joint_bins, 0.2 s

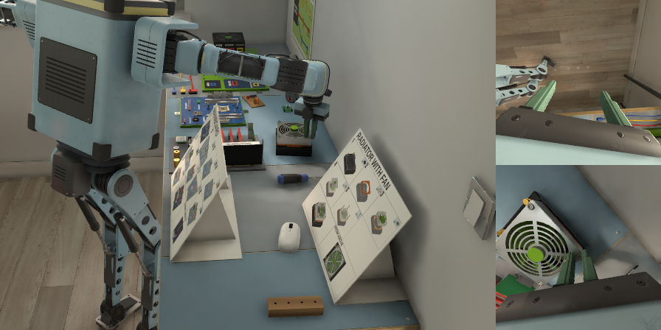R joints 91 65 -100 83 -94 67 -167, 465 -478 76, 0 -1 -100, 12 -99 1, 14. L joints 117 103 -96 142 -88 97 -28, 241 419 263, 0 1 -100, 91 41 1, 82. Torso joints 488. Base. Camera -1086 -1296 1021, 70 49 -53, 58 -81 2

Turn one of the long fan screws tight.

128 128 128 128 128 127 127 33 128 128 128 128 128 128 128 191 128 128 128 128
